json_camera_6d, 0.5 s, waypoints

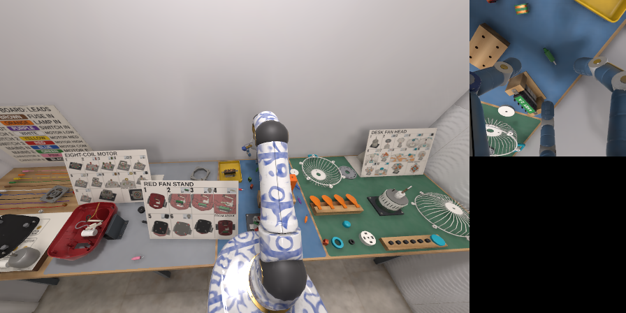R 129 3 936, 3 68 73, -1 -73 68, 67, tips 0 -42 147, 36 21 146, -36 21 147. Base. Head -15 45. Camera 1612, 0 -71 -71
{"arm": {"position": [0.129, 0.003, 0.936], "rotation": [-1.000, 0.024, 0.014, -0.008, -0.731, 0.682], "gripper": 0.067, "thumb": [0.000, -0.042, 0.147], "index": [0.036, 0.021, 0.146], "middle": [-0.036, 0.021, 0.147]}, "base": [0.000, 0.000, 0.000], "head": [-0.263, 0.787]}

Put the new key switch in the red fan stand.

{"arm": {"position": [0.241, -0.013, 0.960], "rotation": [-0.816, -0.410, 0.407, 0.578, -0.590, 0.564], "gripper": 0.068, "thumb": [0.000, -0.042, 0.146], "index": [0.037, 0.021, 0.146], "middle": [-0.036, 0.021, 0.147]}, "base": [0.000, 0.000, 0.000], "head": [-0.260, 0.786]}
